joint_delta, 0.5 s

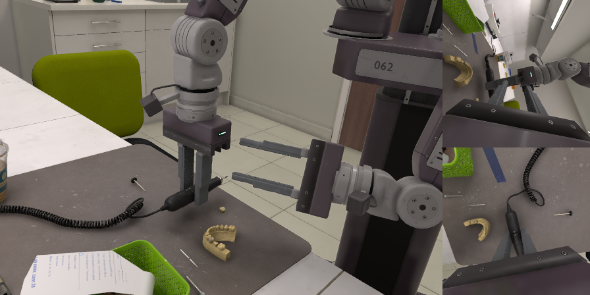R joints 24 63 85 2 33 -10, 459 -359 39, 0 2 -100, -27 -96 -2, 25. L joints -31 96 64 129 80 -100, 450 -276 122, 17 -98 5, -43 -3 90, 44. Torso joints 700. Camera 966 -87 393, -83 -37 -42, -44 90 7

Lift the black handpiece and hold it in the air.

R545469450575638041475 L500501500502503492500
